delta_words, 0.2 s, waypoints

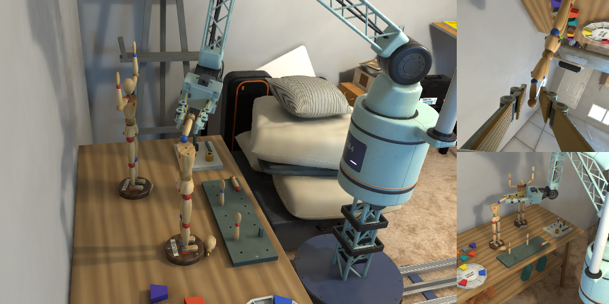R -74 502 1007, -10 3 -99, 97 23 -9, 33. Camera 889, 3 50 86, 100 -7 0

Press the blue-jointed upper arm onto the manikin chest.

R right 8 up 17 away 24 tipaway 0
